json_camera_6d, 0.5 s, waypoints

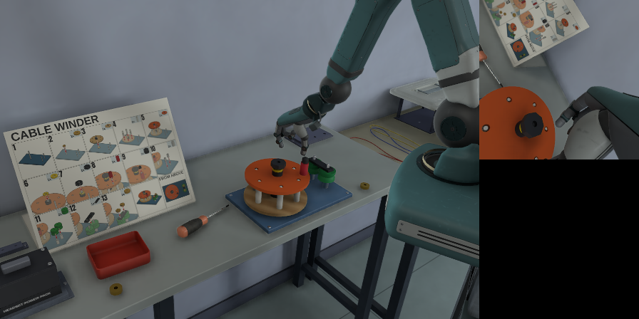R 142 -35 1281, 6 79 61, -82 -31 48, 37, tips 15 8 125, 15 77 126, 6 43 74. Base. Camera 787, 3 -87 -49
{"arm": {"position": [0.142, -0.035, 1.281], "rotation": [-0.571, 0.529, -0.628, -0.819, -0.310, 0.483], "gripper": 0.037, "thumb": [0.015, 0.008, 0.125], "index": [0.015, 0.077, 0.126], "middle": [0.006, 0.043, 0.074]}, "base": [0.000, 0.000, 0.000]}

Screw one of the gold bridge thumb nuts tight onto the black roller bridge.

{"arm": {"position": [-0.009, 0.027, 1.161], "rotation": [-0.261, 0.555, -0.790, -0.965, -0.158, 0.208], "gripper": 0.025, "thumb": [0.015, 0.019, 0.125], "index": [0.015, 0.074, 0.126], "middle": [0.006, 0.043, 0.075]}, "base": [0.000, 0.000, 0.000]}
